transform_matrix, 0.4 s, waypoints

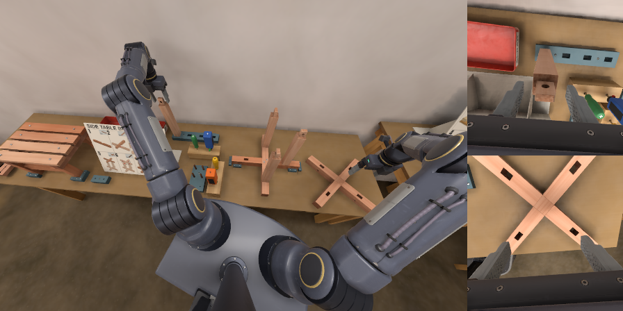R 533 -395 215, 0 0 -100, 32 -95 0, 100. L 489 630 314, 0 -1 -100, 32 -95 1, 60. Base. Camera 36 28 857, 47 20 -86, 40 -92 0
right matrix: 0.949 0.316 -0.003 0.533 0.316 -0.949 -0.005 -0.395 -0.004 0.004 -1.000 0.215; gripper: 0.100
left matrix: 0.949 0.315 -0.001 0.489 0.315 -0.949 -0.006 0.630 -0.002 0.006 -1.000 0.314; gripper: 0.060
base: 0.000 0.000 0.000

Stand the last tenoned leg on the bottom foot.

left matrix: 0.949 0.315 0.001 0.488 0.315 -0.949 0.003 0.631 0.002 -0.003 -1.000 0.267
base: 0.000 0.000 -0.001
